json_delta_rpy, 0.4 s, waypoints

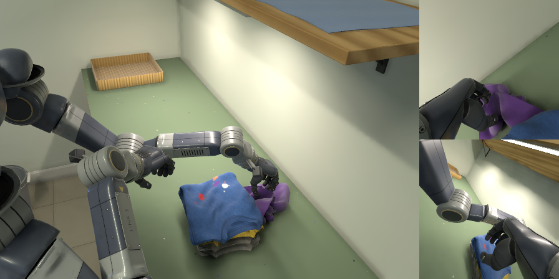R 352 37 1013, 20 23 -95, 62 72 31, 26, tips 15 26 124, 21 67 126, 4 68 125, -12 68 121, -28 70 109. L 697 78 839, 0 0 -100, -100 -8 0, 30, tips 15 -24 124, 21 -68 126, 4 -69 125, -13 -69 121, -27 -72 109. Base. Camera 284 -615 1563, 26 79 -56, 95 -31 1

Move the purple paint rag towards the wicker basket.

{"right": {"position": {"x": 0.0, "y": 0.1, "z": 0.0}, "thumb": {"thumb_x": -0.1, "thumb_y": -0.8, "thumb_z": 0.0}, "index": {"index_x": 0.0, "index_y": -0.1, "index_z": 0.0}, "middle": {"middle_x": -0.3, "middle_y": 0.5, "middle_z": 0.2}, "ring": {"ring_x": 0.0, "ring_y": 0.1, "ring_z": 0.0}, "little": {"little_x": 0.1, "little_y": 0.1, "little_z": 0.0}}, "left": {"position": {"x": 0.1, "y": 0.1, "z": 0.1}, "grip": 0.15, "thumb": {"thumb_x": 0.1, "thumb_y": -7.4, "thumb_z": 0.0}, "index": {"index_x": 0.0, "index_y": 9.7, "index_z": 0.0}, "middle": {"middle_x": 0.0, "middle_y": 8.1, "middle_z": 0.0}, "ring": {"ring_x": 0.0, "ring_y": 8.1, "ring_z": 0.0}, "little": {"little_x": -0.1, "little_y": 8.1, "little_z": 0.0}}, "base": {"forward": 0.1, "left": -0.1, "turn_left": 0.0}}
